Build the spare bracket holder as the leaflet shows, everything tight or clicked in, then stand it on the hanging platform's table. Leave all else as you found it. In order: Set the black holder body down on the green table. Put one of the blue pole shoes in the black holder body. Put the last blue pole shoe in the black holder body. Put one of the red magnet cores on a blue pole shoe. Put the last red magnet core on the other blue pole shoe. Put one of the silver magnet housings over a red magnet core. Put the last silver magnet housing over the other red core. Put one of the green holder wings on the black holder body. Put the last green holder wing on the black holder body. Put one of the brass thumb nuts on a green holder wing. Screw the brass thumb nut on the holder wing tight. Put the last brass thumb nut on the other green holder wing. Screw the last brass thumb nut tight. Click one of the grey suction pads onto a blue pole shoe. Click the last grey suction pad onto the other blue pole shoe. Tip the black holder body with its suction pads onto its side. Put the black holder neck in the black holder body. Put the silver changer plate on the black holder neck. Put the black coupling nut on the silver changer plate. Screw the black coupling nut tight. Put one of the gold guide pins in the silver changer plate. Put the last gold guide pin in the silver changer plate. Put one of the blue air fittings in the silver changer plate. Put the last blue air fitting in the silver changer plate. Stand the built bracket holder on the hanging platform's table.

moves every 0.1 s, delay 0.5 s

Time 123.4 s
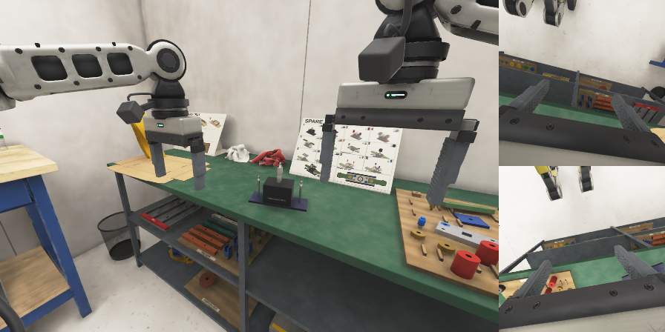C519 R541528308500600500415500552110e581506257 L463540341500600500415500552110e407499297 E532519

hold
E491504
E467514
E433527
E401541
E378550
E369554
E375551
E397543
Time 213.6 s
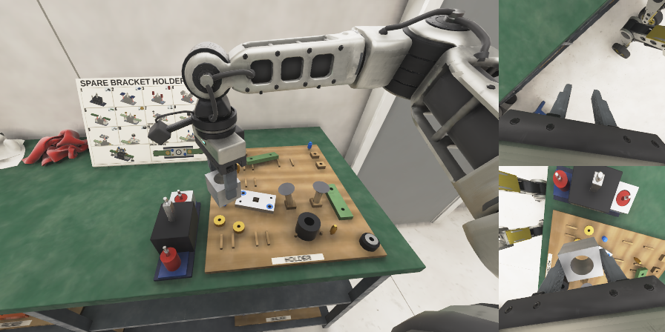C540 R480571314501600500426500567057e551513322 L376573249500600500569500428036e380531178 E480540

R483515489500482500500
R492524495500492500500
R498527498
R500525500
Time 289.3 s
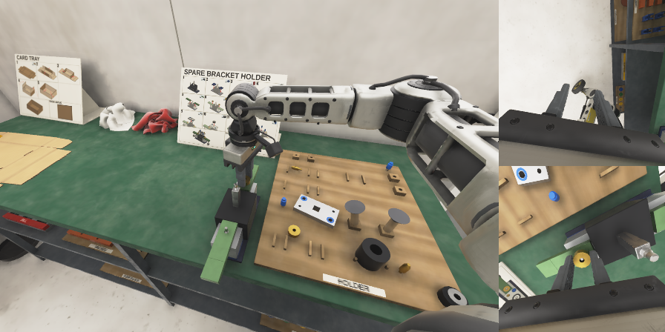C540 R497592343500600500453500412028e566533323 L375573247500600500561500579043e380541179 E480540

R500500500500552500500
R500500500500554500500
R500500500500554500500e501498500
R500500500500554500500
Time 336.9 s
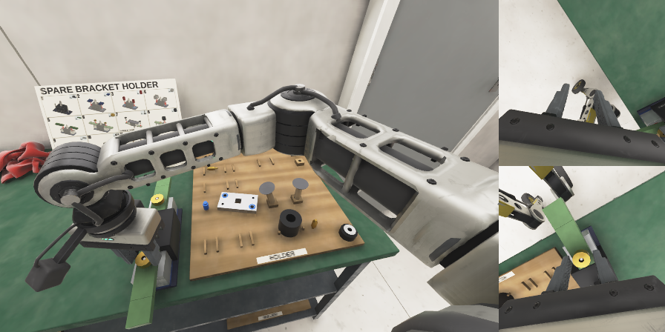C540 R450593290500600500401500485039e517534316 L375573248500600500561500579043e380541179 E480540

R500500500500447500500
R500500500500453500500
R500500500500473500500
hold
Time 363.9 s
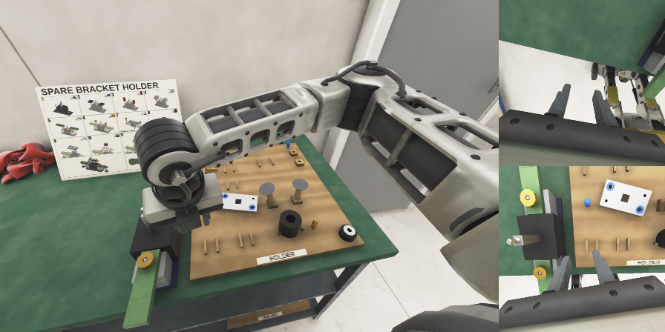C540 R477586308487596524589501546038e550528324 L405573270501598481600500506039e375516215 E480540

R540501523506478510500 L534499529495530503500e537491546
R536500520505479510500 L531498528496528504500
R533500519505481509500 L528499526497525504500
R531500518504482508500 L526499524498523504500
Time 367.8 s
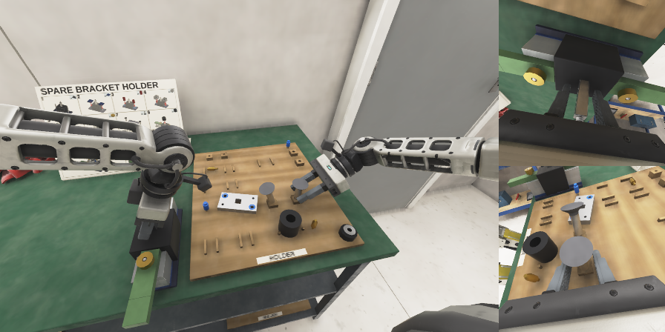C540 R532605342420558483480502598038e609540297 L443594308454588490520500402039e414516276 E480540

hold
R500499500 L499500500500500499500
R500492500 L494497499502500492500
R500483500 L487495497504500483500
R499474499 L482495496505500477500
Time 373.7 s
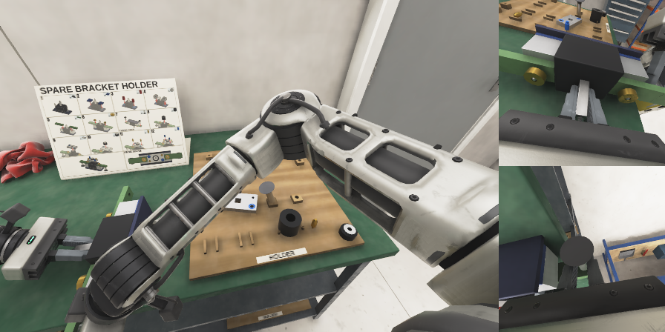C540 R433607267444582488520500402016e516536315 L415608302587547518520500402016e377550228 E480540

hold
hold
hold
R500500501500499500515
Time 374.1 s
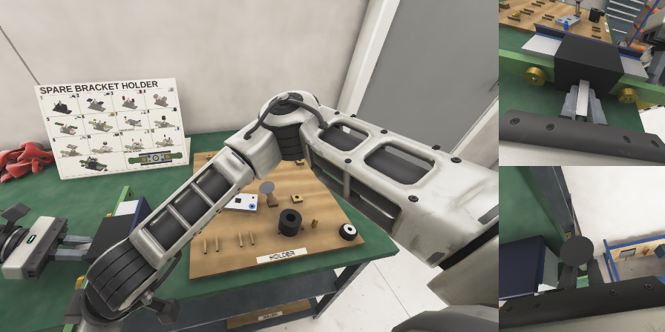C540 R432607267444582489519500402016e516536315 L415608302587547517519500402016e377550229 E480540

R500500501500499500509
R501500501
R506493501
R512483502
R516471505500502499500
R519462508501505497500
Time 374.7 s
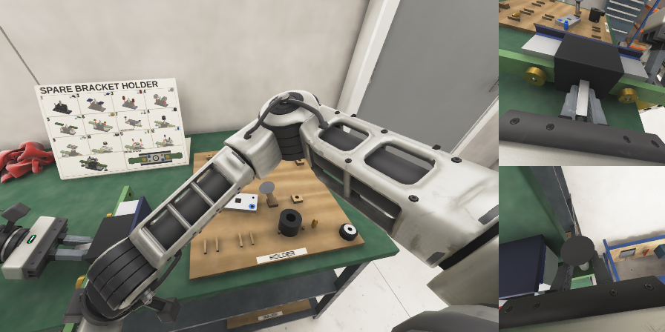C540 R432607267444582488520500402025e516535315 L415608302587547517519500402016e377550229 E480540

R527472518501517491500
R536489529500531484500
R542498535497538481500
R544500535495540480500
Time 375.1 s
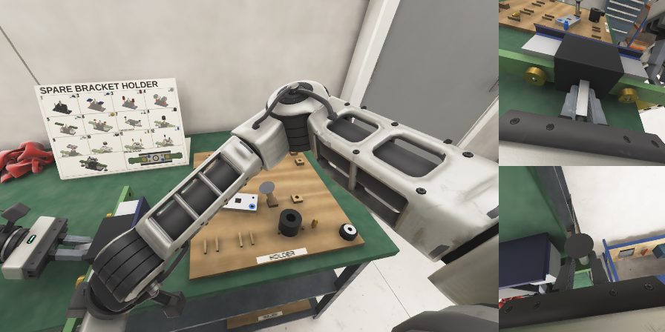C540 R438597269445583490518500402025e520530317 L415608302587547517519500402016e377550229 E480540

R545500533492541480500
R545500532490541481500
R545499531487541484500e532497507
R544499530485541486500
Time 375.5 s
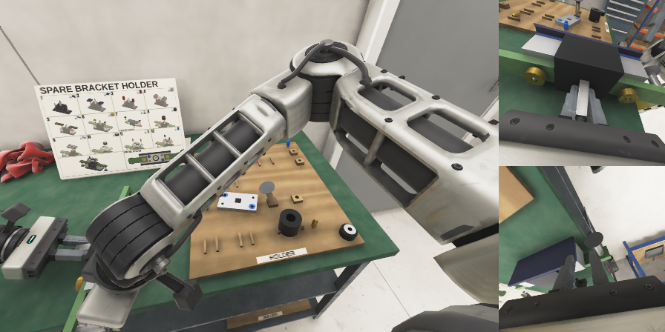C540 R452592280461592507479499402025e527519319 L415608302587547517519500402016e377550229 E480540

R542499529483540488500
R540498527481540491500
R539497527480540495500
R537497527480540498500
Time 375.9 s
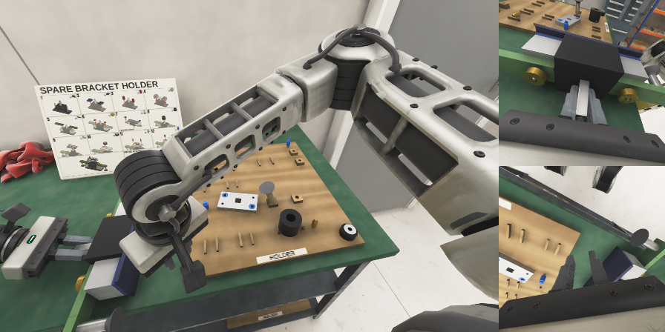C540 R474591296496600504421499439025e537517321 L415608302587547517519500402016e377550229 E480540

R536497527480540501500e555511490
R534496528480540504500
R532496530481539507500
R532496531483539510500
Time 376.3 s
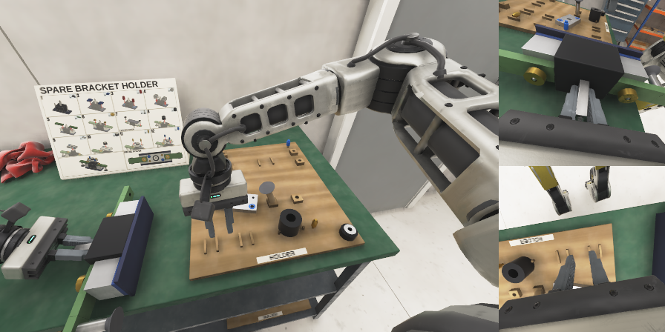C540 R491590308500597474400499496025e559522323 L415608302587547517519500402016e377550229 E480540

R532495533485540512500
R531495534486539514500
R529497534489538516500
R527500532492537517500
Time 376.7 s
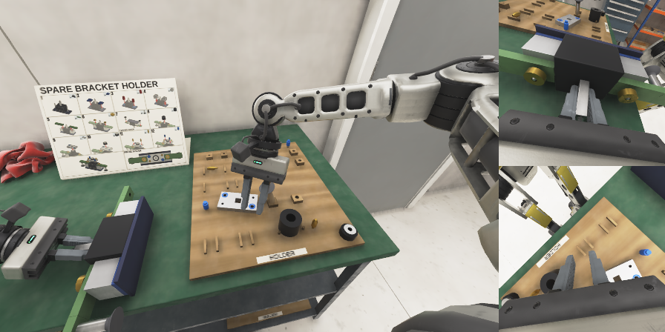C540 R504589319475586455412499548025e584528317 L415608302587547517519500402016e377550229 E480540

R520509523496526512500
R511520512499511505500
R504524505500503501500
R501522502e495504506
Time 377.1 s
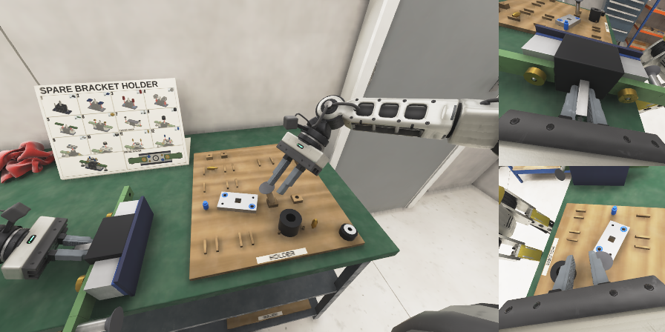C540 R518587334433567467456500590025e604534302 L415608302587547517519500402016e377550229 E480540

R500514500e496500505
hold
hold
hold
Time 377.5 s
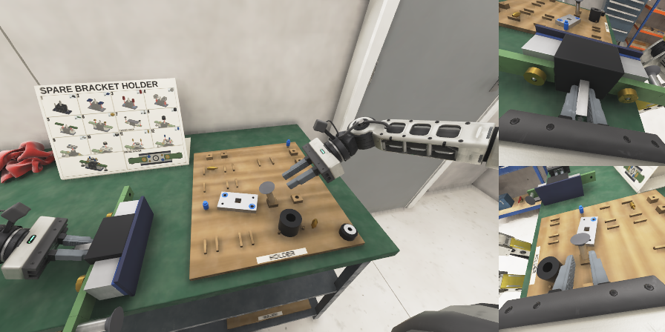C540 R524594341420557483479500598025e609537297 L415608302587547517519500402016e377550229 E480540

hold
R494499498501499491500
R488499497502499482500
R484500497502500479500
R485504497502501481500
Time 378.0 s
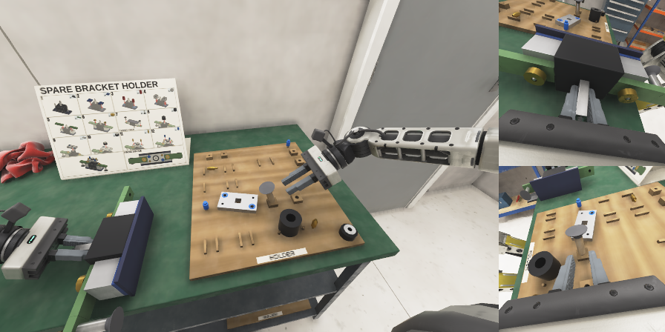C540 R524597341420557483479500598025e608537298 L415608302587547517519500402016e377550229 E480540

R486509497501500489500
R487514496
R489516496
R490513497
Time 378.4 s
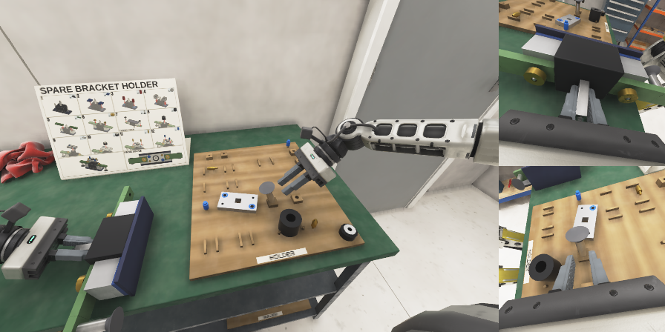C540 R519597340437576484479503598025e605534302 L415608302587547517519500402016e377550229 E480540

R494507499
R499502500
hold
R500500500
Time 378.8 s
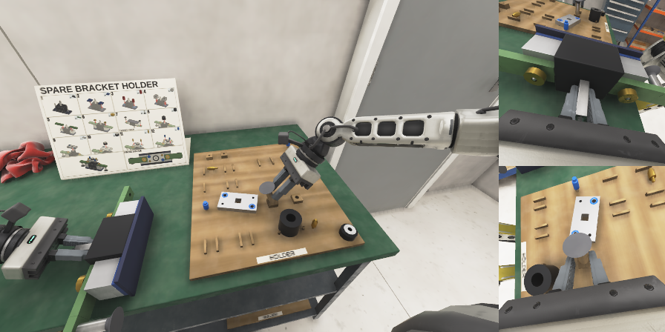C540 R514603339442580484479504598025e600534306 L415608302587547517519500402016e377550229 E480540

R499500500500500500475
hold
R500500500
hold
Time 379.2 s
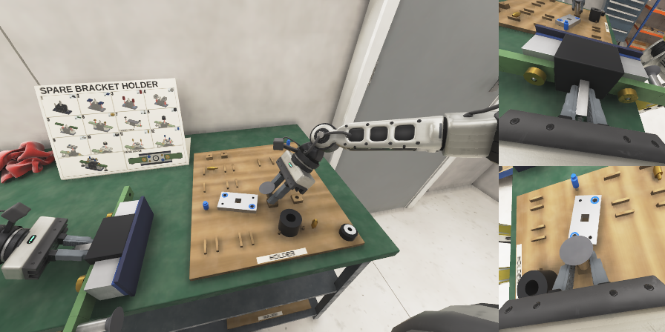C540 R513605338442580484479504598025e599535307 L415608302587547517519500402016e377550229 E480540

R500499500
R500492500
R500484500500501500500
R497479501501503499500
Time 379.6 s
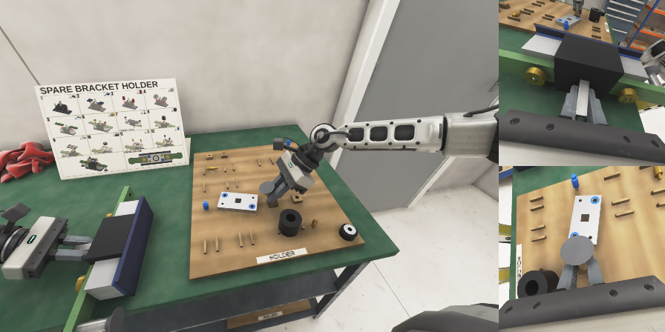C540 R513605338442580484479504598017e599535307 L415608302587547517519500402016e377550229 E480540

R492478501501507497500e499486500
R484487503500516493500e492480506
R478498505500524490500e480477514
R475502505500528488500e472478518
R474502504498530488500e465477520
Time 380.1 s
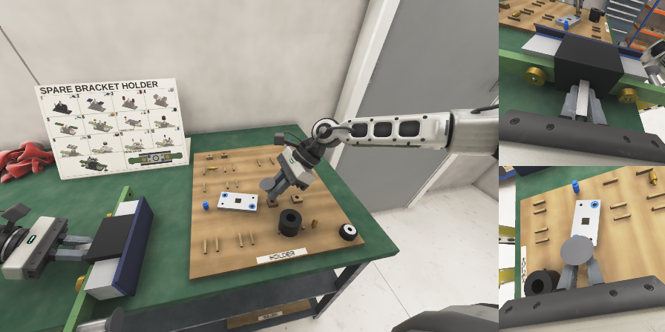C540 R512598339442580487483503598017e600533306 L415608302587547517519500402016e377550229 E480540

R474503504497531489500e456480521
R472503504495533488500e450484520
R468503503493538487500e439488519
R465504502490541487500e433492515
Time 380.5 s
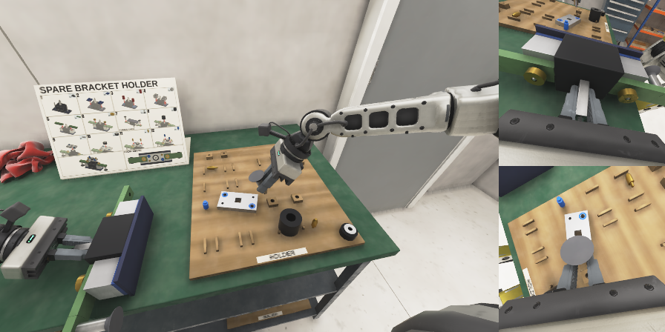C540 R504596340452588503513504599017e592523311 L415608302587547517519500402016e377550229 E480540

R464504500488542489500
R463503499487542491500
R462503498485541493500
R460503498484541496500
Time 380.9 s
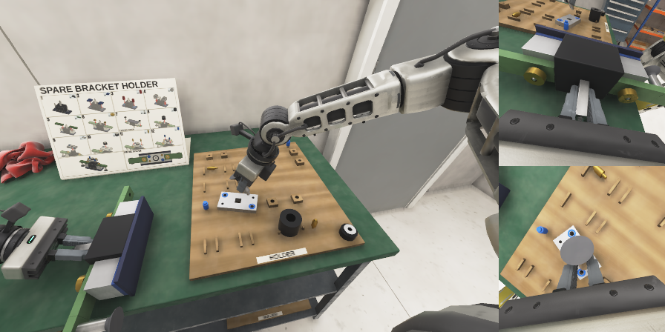C540 R491597342475596515561503579017e570516320 L415608302587547517519500402016e377550229 E480540

R460503498484541499500
R459502498484541501500
R457502499484541504500
R456502500485541506500
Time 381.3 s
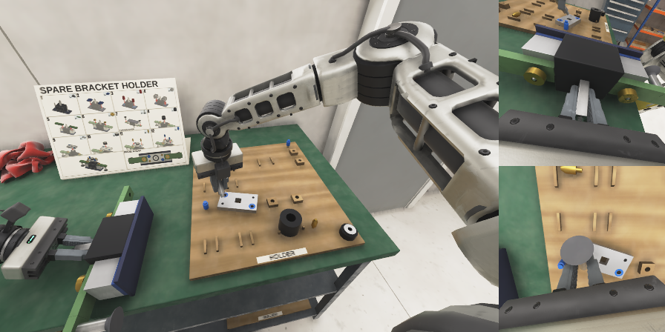C540 R475599341497600504596502527017e542518323 L415608302587547517519500402016e377550229 E480540

R455501501486541508500
R454501503488542511500
R454501505490542513500
R458503505492539514500
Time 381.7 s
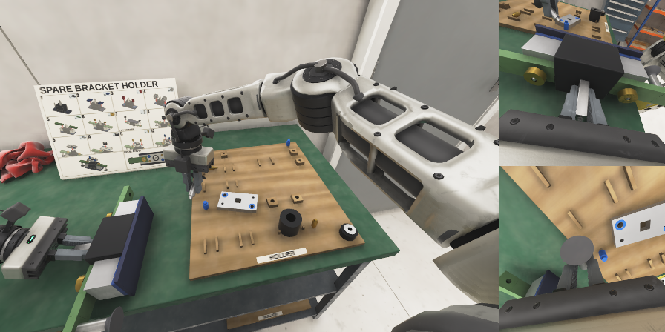C540 R456600340491598480593501464017e523529319 L415608302587547517519500402016e377550229 E480540

R464506506495533513500
R475511505498523509500
R488517503500511504500
R497516502
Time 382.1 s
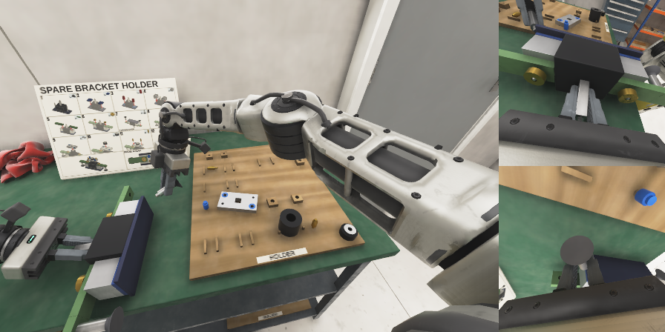C540 R433601341458588477547500412017e516537315 L415608302587547517519500402016e377550229 E480540

hold
hold
R500500500500500500500
hold
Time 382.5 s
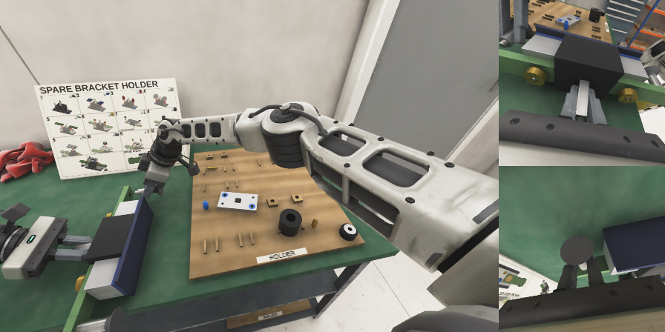C540 R424607342444582488520500402017e516541315 L415608302587547517519500402016e377550229 E480540

hold
R497497500
R494495500500501500500
R492496500500501499500
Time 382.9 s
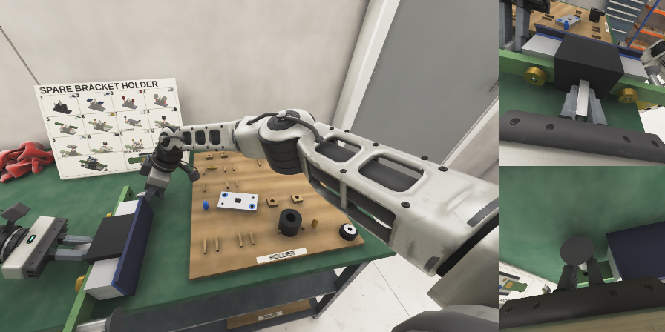C540 R425608342444582488520500402017e516542314 L415608302587547517519500402016e377550229 E480540

R493498500
R496499499
hold
hold
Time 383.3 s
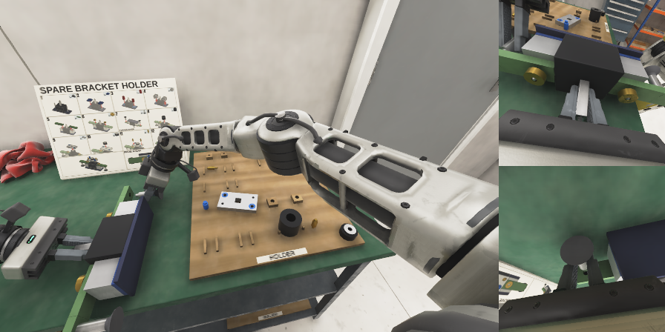C540 R423607342444582489520500402017e514542314 L415608302587547517519500402016e377550229 E480540

hold
R499500500
R497500500
R496500499
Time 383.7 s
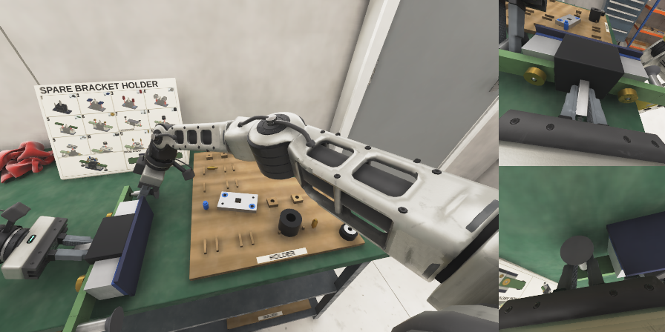C540 R421606342445583489520500402017e511542312 L415608302587547517519500402016e377550229 E480540

R495500499
R495500499
R494500499
R492500498
R492501498
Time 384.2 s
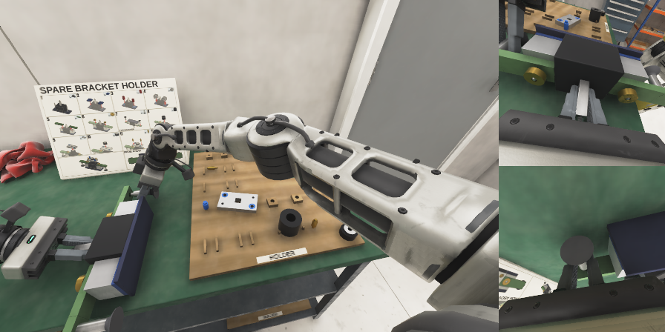C540 R420606342445583489520500402017e510543311 L415608302587547517519500402016e377550229 E480540

R495500499
R494501499
R493501499
hold
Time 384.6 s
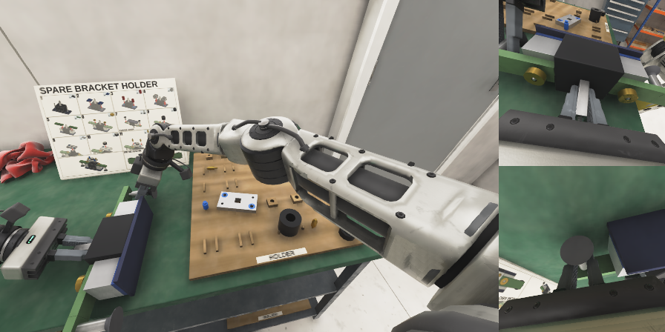C540 R419606341445583488520499402017e507544309 L415608302587547517519500402016e377550229 E480540

hold
hold
R500500500500500500500
hold
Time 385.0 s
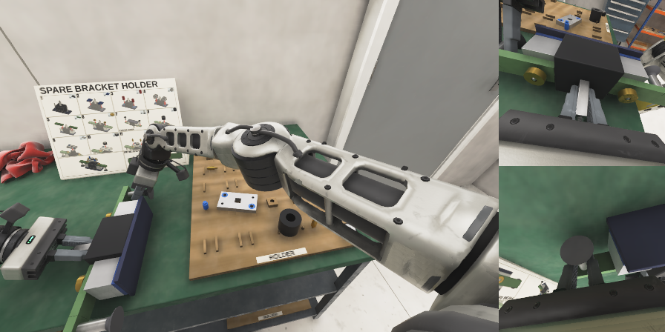C540 R417606341445583488521499402017e504545306 L415608302587547518520500402016e377550228 E480540

hold
R499500500
R499501500500500500514
R499501500500500500509
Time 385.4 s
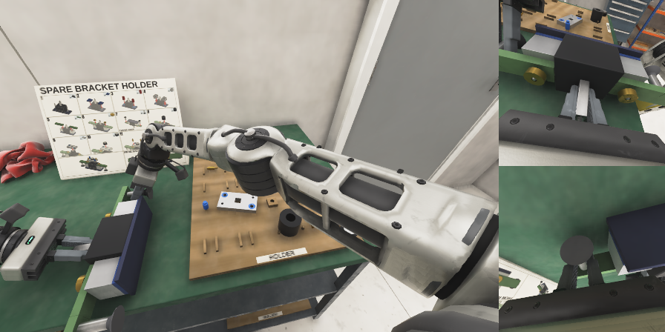C540 R417606341445583488521499402017e504545306 L415608302586547518521500402016e377550228 E480540

hold
hold
hold
hold
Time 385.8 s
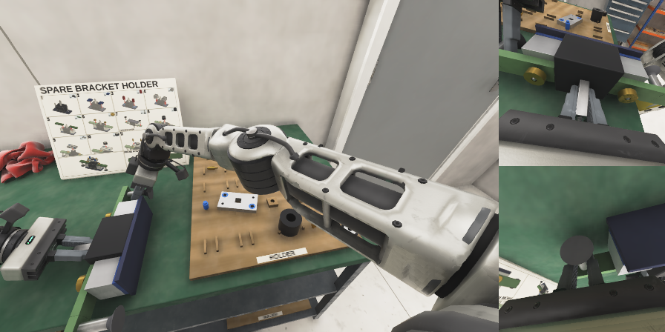C540 R417606341445583488521499402017e504545306 L415608302586547518521500402016e377550228 E480540

hold
hold
R501496501
R506487502501501500500
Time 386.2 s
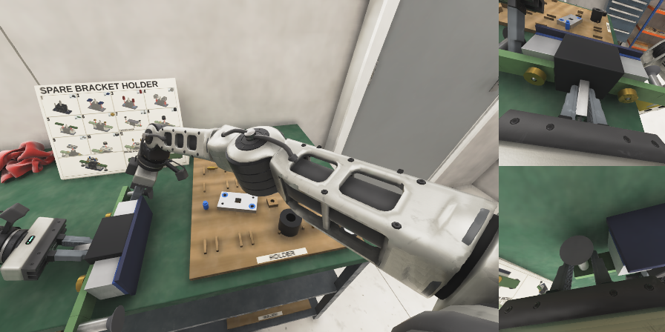C540 R417606341445583488521499402027e504545306 L415608302586547518521500402016e377550228 E480540

R514477503
R525466504
R536464501500497499500
R549476494501490495500
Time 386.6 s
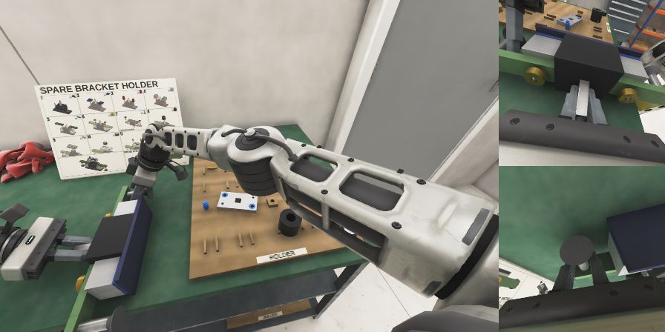C540 R417606341445583488521499402026e504544307 L415608302586547518521500402016e377550228 E480540

R557491488502484491500 L501497501499501502500
R561500484503481490500 L504491501498502509500
R562504483503480490500 L507485502496502517500
R563505483504480490500 L509482502496502521500
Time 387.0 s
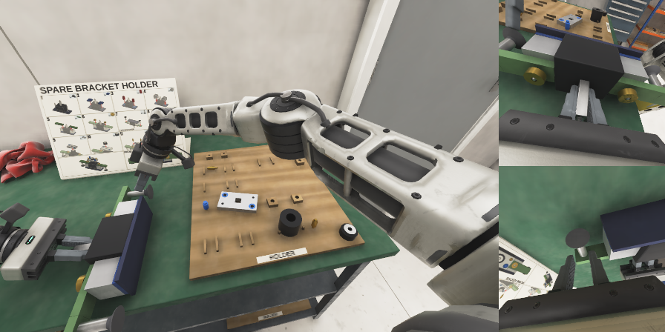C540 R430591342446584488523501403026e521531318 L415608302586547518521500402016e377550228 E480540

R563506484505480490500 L511482503496502521500
R563505484506480490500 L512483503496502520500
R563505485507480491500 L513484503496502520500
R562505485507480491500 L514485503496502520500
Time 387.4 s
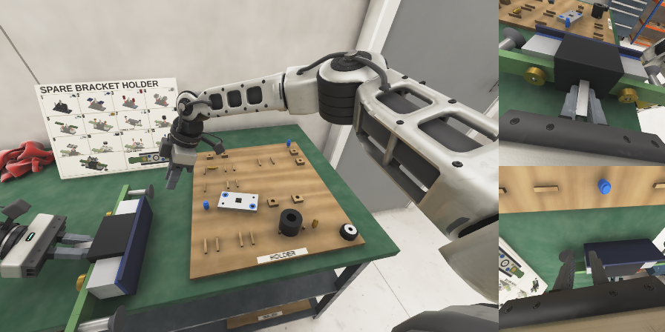C540 R457591335463591481549501413026e541523323 L417604303577562516521500402016e376545227 E480540

R562505485508480492500 L514487503496502519500e507478523
R562505486508481493500 L515488504496502519500
R561505487509481493500 L516489504495502519500
R558505487509481494500e544502482 L516490504495502519500
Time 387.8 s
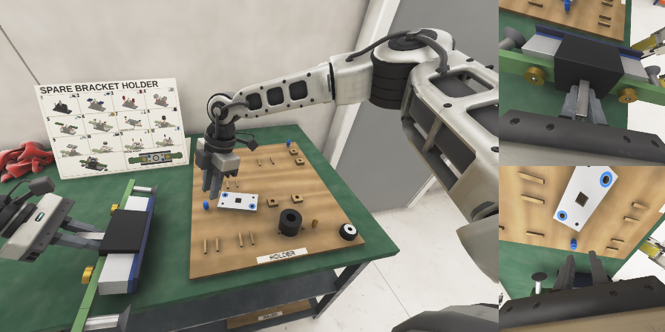C540 R481593329479596482569501428026e559517322 L421599303555583512521500402016e375535229 E480540

R551504489508483495500e543509481 L517491504495501519500
R538503492506488496500e534513484 L517492504495501519500
R523501496504492497500e521513490 L516493504496501517500
R510501498 L514495503496501514500
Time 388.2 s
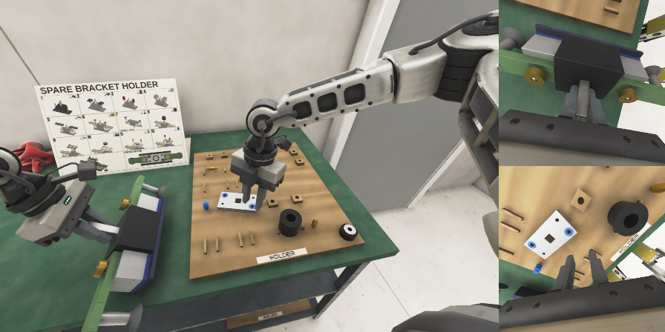C540 R508595323493599491587501451026e577513317 L426594304525597505521500402016e379526240 E480540

L513495503497501512500
L511496503497501510500
L510497503497501508500
L509496502497501508500
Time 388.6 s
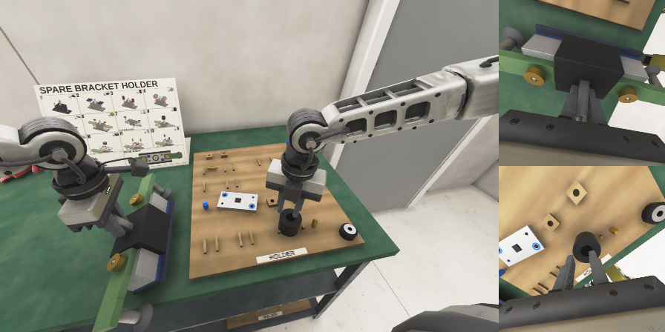C540 R525596319499600500595501469026e593518310 L434592306490599498521500402016e389518256 E480540

L509497502497501508500
L509498502498501507500
L509499503498501507500
L509500503498501507500
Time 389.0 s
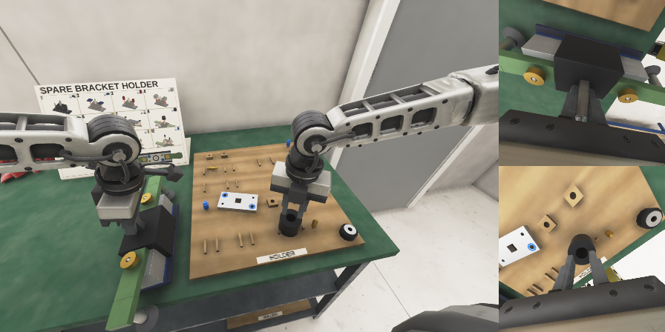C540 R525596319500600500595500469026e593518310 L439592307471596494521500402016e401515267 E480540

L508501502498501506500
hold
hold
hold
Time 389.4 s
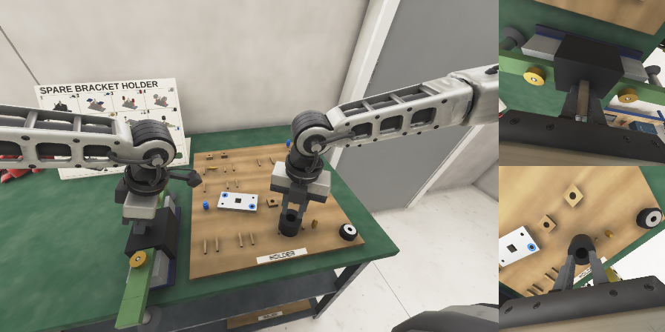C540 R525596319500600500595500469026e593518310 L442593308456589491521500402016e411515274 E480540

hold
hold
R501500501
R502500501
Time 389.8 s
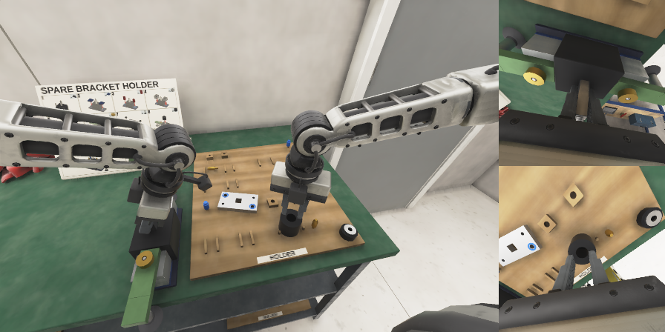C540 R525596319500600500595500469026e593519310 L443593308453588490520500402016e415515276 E480540

hold
hold
hold
L501497500500500500500
hold
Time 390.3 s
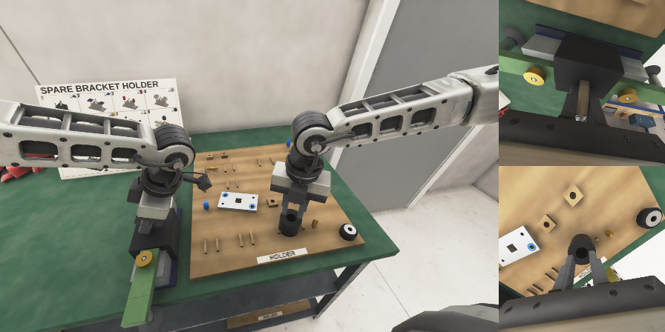C540 R526596319500600500595500469026e594519310 L443593308453588490521500402016e415515276 E480540

hold
hold
L501497500
hold
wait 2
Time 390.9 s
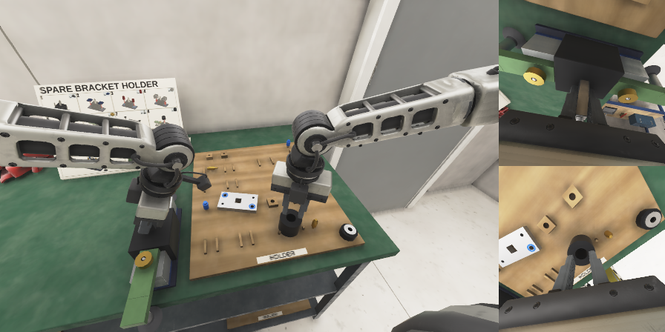C540 R526596319500600500595500469026e594519310 L443593308454588490521500402016e414515276 E480540

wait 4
R501500500500500500540 L500500500500500500520
R501500500500500500540
R500501500500500500540
R499501500500500500540
R500500500500500500540
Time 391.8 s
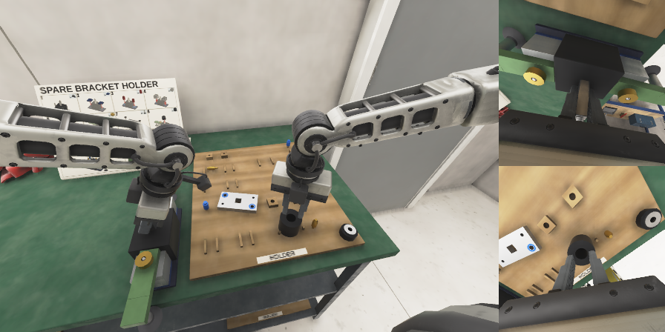C540 R526596319500600500595500469026e594519310 L443593308453588490521500402016e414515276 E480540

hold
L500500499
R499504500 L501492500499500500500
R499511500 L502480501
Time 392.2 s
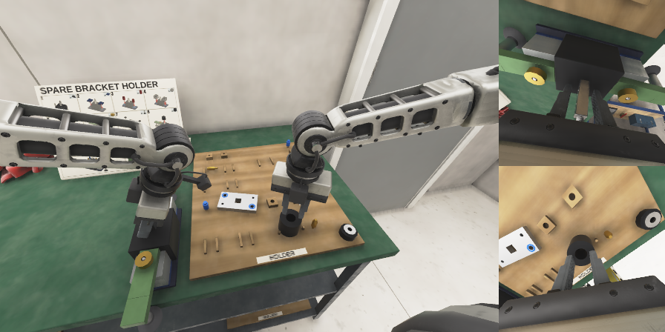C540 R526596319500600500595500469059e593519310 L443593308453588490521500402036e414515276 E480540

R500516500 L499467498500499499500
R500518500 L491457491500496498500
R500516499 L477465478501490496500
R500514500 L463484466502483493500
